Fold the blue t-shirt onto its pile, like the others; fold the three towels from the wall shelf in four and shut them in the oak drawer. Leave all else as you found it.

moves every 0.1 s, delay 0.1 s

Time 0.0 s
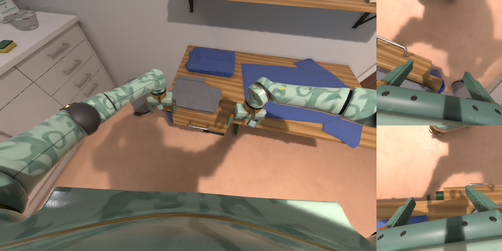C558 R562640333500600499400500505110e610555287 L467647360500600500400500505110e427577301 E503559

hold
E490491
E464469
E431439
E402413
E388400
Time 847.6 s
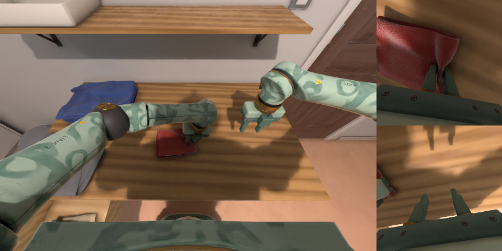C554 R558608320500600500600500502048e619547282 L501642329475597500596525513016e451569302 E500554

L496502500500500500494
L497503500500500500494
L498504500500500500495
L499504500500500500495
L498504500500500500495
hold
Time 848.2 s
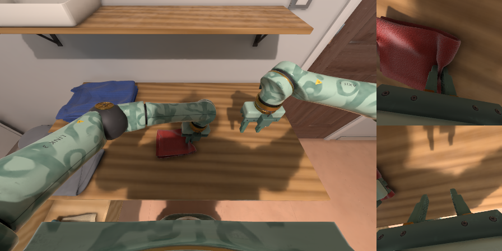C554 R558608320500600500600500502048e619547282 L501642328475597500596524512009e450568302 E500554

hold
L499504500
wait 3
L497492500500500499500
L495481500500500498500
L494475500500500497500
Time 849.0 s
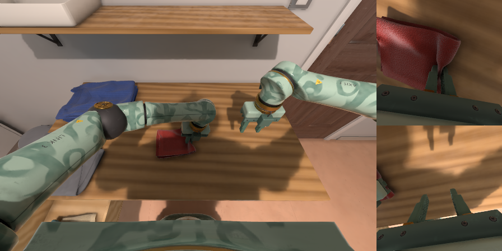C554 R558608320500600500600500502048e619547282 L500640328476597500596524512009e448568302 E500554

L495474499500500497500
L497483499
hold
hold
hold
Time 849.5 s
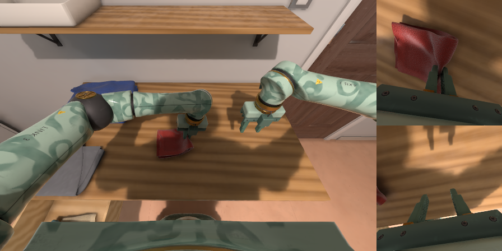C554 R558608320500600500600500502048e619547282 L498631328480598500597520512009e442562305 E500554

hold
L488486498500500497500
L478474497500500495500
L482479497499500496500
hold
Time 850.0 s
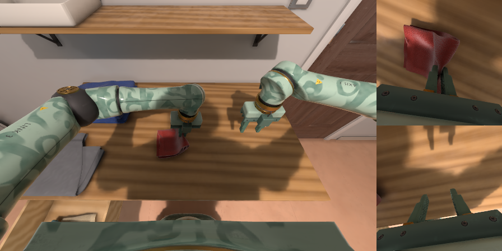C554 R558608320500600500600500502048e619547282 L493624327484599501598515512009e435560305 E500554

hold
R501500500
hold
hold
L500499500
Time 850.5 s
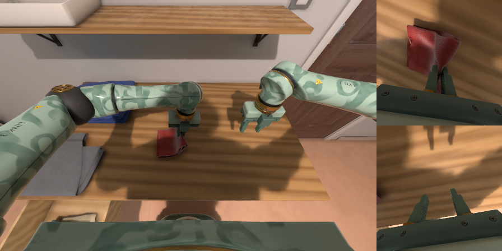C554 R558608320500600500600500502048e619547282 L492623327485599499598515512009e433559306 E500554

R500496500501500500500e500500499 L500495500e499493500
R500489499e499494497 L500489500501500499500e500485499
R500482498e498485496 L500483499e501480496
R500477499e497479496 L500477499e502477494
R500474499e497476497 L500473499e502474495
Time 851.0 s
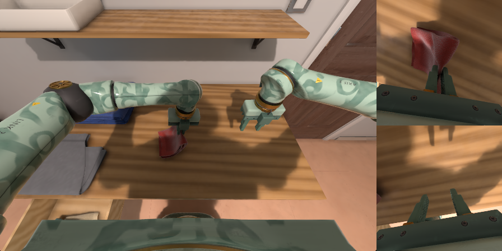C554 R558608322500600500600500502048e619549283 L492623329485599500598515512009e432558307 E500554

R500473499e498476497 L500473500e502474496
R500476500e498478497 L500477500e502477496
R499479500e497480498 L500479499e502480495
R499480499e497480498 L500480499e502480495
R500479500e498479497 L500479500e502479495
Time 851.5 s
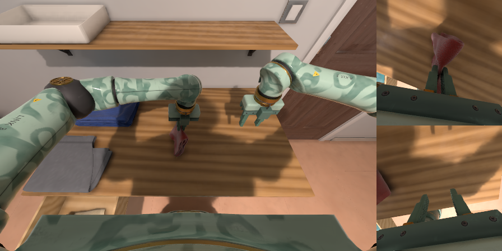C554 R558606326500600500600500502048e617549285 L492621333485599500598515512009e433556308 E500554

R501480500e498479497 L499480500e502480495
R500479499e498479497 L500479500e502480495
R500478499e498478498 L500478499e502479496
R500479500e498479498 L500479499e502480496
R500480500e498479498 L500480500e502481496
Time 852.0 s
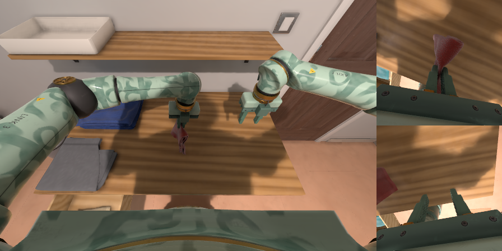C554 R558607329500600500600500502048e616548287 L492622336485599500598515512009e434557309 E500554

R499482500e498480499 L500481500e503482496
R500486499e497482499 L500485499e503485495
R500492499e498489499 L500492499e501492496
hold
hold
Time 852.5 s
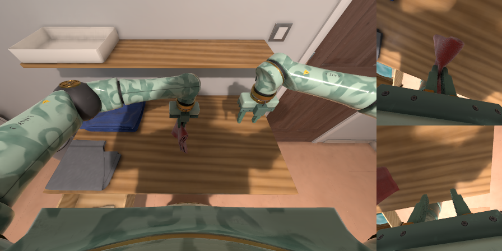C554 R558609332500600500600500502048e615549288 L492624339485599500598515512009e435558309 E500554

hold
R500498500500500500500
hold
hold
hold
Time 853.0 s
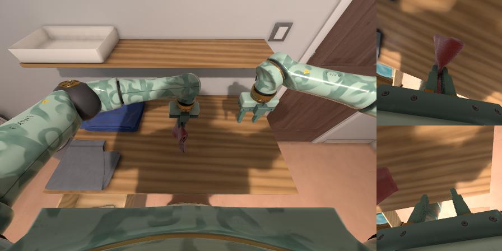C554 R558609332500600500600500502048e615548288 L492624339485599500598515512009e435558309 E500554

hold
R500499499
hold
hold
hold
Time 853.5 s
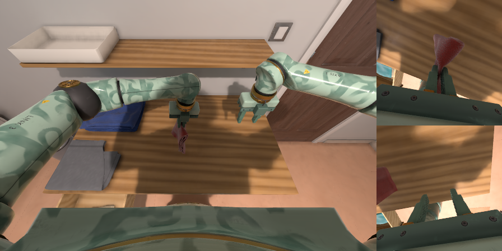C554 R558609331500600500600500502048e615548288 L492624339485599500598515512009e435558309 E500554

hold
hold
hold
hold
hold
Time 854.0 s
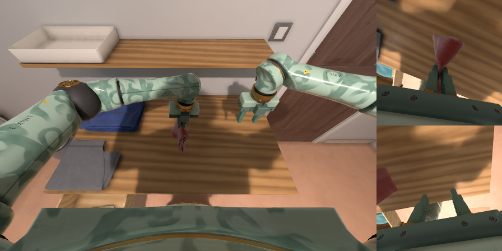C554 R558609331500600500600500502048e615548288 L492624339485599500598515512009e435558309 E500554

hold
hold
hold
hold
hold
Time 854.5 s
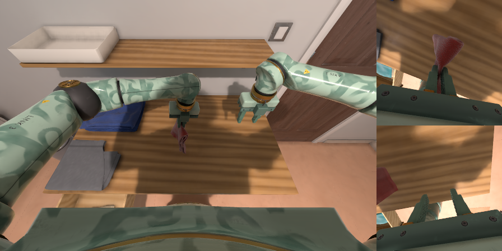C554 R558609331500600500600500502048e615548288 L492624339485599500598515512009e435558309 E500554

hold
hold
hold
hold
hold
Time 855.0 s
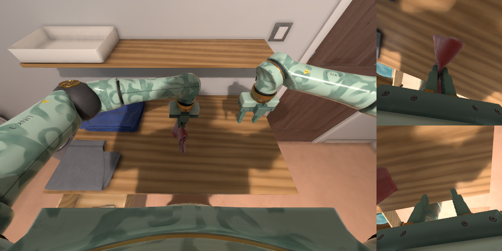C554 R558609331500600500600500502048e615548288 L492624339485599500598515512009e435558309 E500554

hold
hold
L487501490500501499500
L474503481499502497500
L469504477499502496500
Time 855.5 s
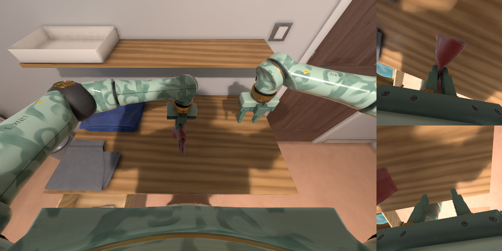C554 R558609331500600500600500502048e615548288 L488624336486599501598514511009e432558308 E500554

L469504477499501496500
L470504477499501496500
L471504477499502496500
L470503478499502496500
L469504478499501496500
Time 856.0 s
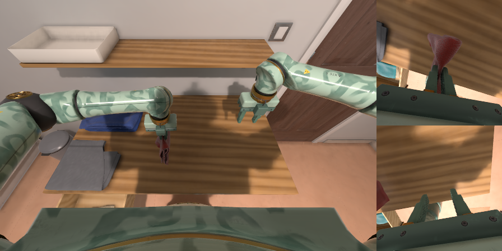C554 R558609331500600500600500502048e615548288 L472627324494600500599506508009e410560302 E500554

L470504478500501496500
L471504477500502495500
L474504474500502494500
L476505471500501494500
L476505470500501493500
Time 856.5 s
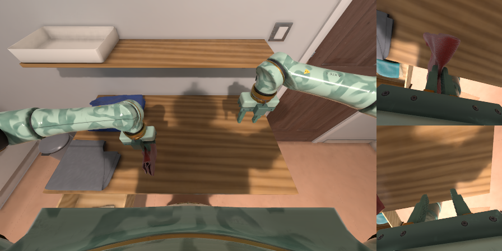C554 R558609331500600500600500502048e615548288 L456629311503600501600497506009e390562288 E500554

L477505470499501493500
L477505470499501493500
L477505469500501493500
L477504469500500493500
L477504469500500493500
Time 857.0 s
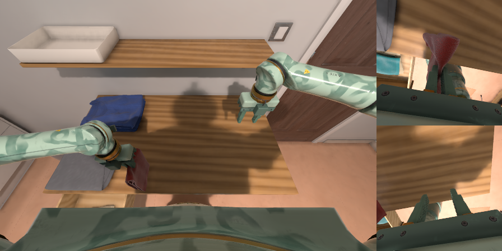C554 R558609331500600500600500502048e615548288 L443632295515599500599485504009e373559268 E500554

L477505470500501492500
L478505470500501492500
L483504466500501494500
L489503462500501495500
L492503460500501495500
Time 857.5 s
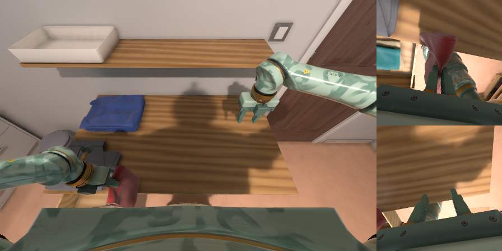C554 R558609331500600500600500502048e616548288 L432635277527596500596473502009e363549246 E500554

L493503460500501494500
L493502460500500494500
L493505462500500495500
L499517468
L506529476
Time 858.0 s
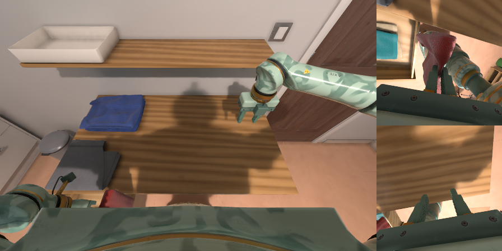C554 R558609331500600500600500502048e615548288 L428638256535594500594465501009e361537232 E500554

L509534480
L508533482
L504530487500500501500
L499526493500500503500
L496525497500500505500
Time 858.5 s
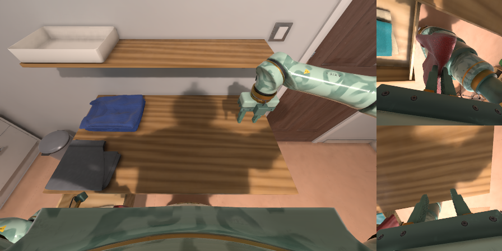C554 R558609331500600500600500502048e615548288 L431656247534594500594466501009e363551238 E500554

L496523498500500505500
L498514499
hold
hold
hold
